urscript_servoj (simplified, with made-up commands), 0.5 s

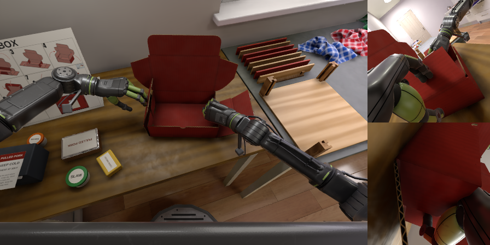R joints 21 40 -50 102 12 -16 -43, 531 -116 846, 91 -3 -42, 5 100 3, 0, tips 18 36 106, 19 50 107, 7 45 62, -10 43 56, -22 42 51. L joints 54 49 -67 73 142 -65 -94, 485 168 909, 1 -54 -84, -1 84 -54, 57, tips 15 -11 124, 23 -83 125, 6 -83 125, -10 -40 66, -21 -39 60. Torso joints 452. Base. Head 0 57. Camera 92 1 1407, 54 0 -84, 0 -100 0
right: servoj([0.3589, 0.7029, -0.8743, 1.7846, 0.2169, -0.2794, -0.7421])
right: rq_move(255)
right: set_thumb([0.018, 0.036, 0.106])
right: set_index([0.019, 0.050, 0.107])
right: set_middle([0.007, 0.045, 0.062])
right: set_ring([-0.010, 0.043, 0.056])
right: set_little([-0.022, 0.042, 0.051])
left: servoj([0.9356, 0.8565, -1.1657, 1.2752, 2.4792, -1.1402, -1.6443])
left: rq_move(104)
left: set_thumb([0.015, -0.011, 0.124])
left: set_index([0.023, -0.083, 0.125])
left: set_middle([0.006, -0.083, 0.125])
left: set_ring([-0.010, -0.040, 0.066])
left: set_little([-0.021, -0.039, 0.060])
set_torso([0.452])
set_base([0.000, 0.000, 0.0000])
set_head([-0.0018, 0.9988])

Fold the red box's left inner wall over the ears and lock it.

right: servoj([0.3422, 0.6932, -0.8623, 1.7728, 0.1966, -0.2614, -0.7480])
right: set_thumb([0.018, 0.048, 0.099])
right: set_index([0.022, 0.039, 0.099])
right: set_middle([0.007, 0.046, 0.063])
right: set_ring([-0.011, 0.042, 0.056])
right: set_little([-0.021, 0.041, 0.051])
left: servoj([1.0036, 0.7690, -1.2950, 1.3597, 2.3133, -0.9656, -1.4816])
left: rq_move(102)
left: set_index([0.023, -0.083, 0.126])
left: set_little([-0.021, -0.039, 0.059])
